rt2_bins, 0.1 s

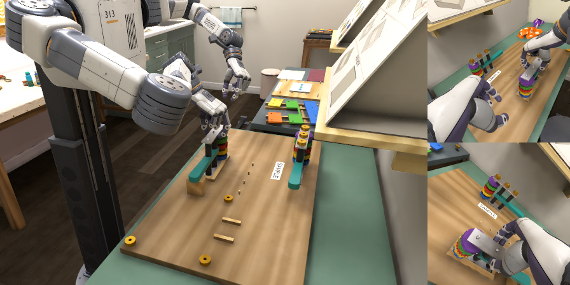R 373 65 146, 0 -1 -100, 100 3 0, 30, tips 14 23 124, 23 68 125, 6 68 126, -10 42 56, -22 42 51. L 355 266 194, -22 -37 -90, -86 50 0, 15, tips 15 -26 125, 15 -68 125, 6 -43 74, -10 -41 66, -21 -39 60. Base. Camera 687 -747 567, -32 83 -46, 93 36 -1

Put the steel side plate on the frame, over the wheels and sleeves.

0 128 128 128 128 128 128 145 128 127 128 128 129 128 128 130 128 128 127 129 128 127 129 128 128 128 128 128 128 216 128 128 128 128 128 128 128 128 128 128 128 128 128 128 128 128 128 128
